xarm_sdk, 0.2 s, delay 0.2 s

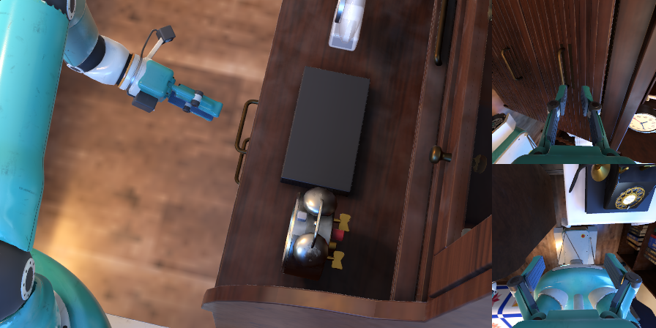R 439 8 964, 0 0 -100, 0 -100 0, 96. L 213 588 620, 92 -8 -38, 37 -11 92, 24. Camera 361 126 1717, -6 33 -94, 98 22 2
right.set_servo_cartesian([438.7, 8.2, 964.3, -179.9, 0.0, 0.0])
right.set_gripper_position(850)
left.set_servo_cartesian([212.6, 588.3, 619.5, 112.6, -3.9, 83.3])
left.set_gripper_position(217)

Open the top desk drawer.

right.set_servo_cartesian([438.9, 8.1, 964.2, -180.0, 0.0, 0.0])
left.set_servo_cartesian([249.0, 597.4, 573.6, 108.4, -0.5, 89.3])
